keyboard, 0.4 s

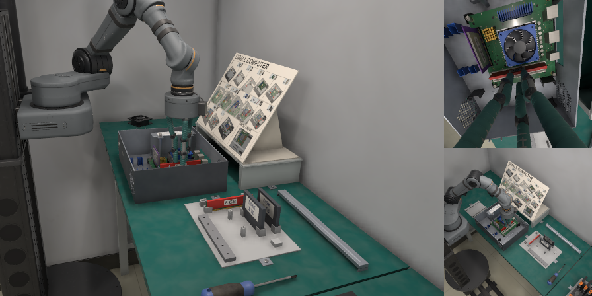R -101 426 1027, 0 100 0, 62 0 78, 18. Base. Camera 491, 2 35 94, 100 -5 0

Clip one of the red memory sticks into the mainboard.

> f10
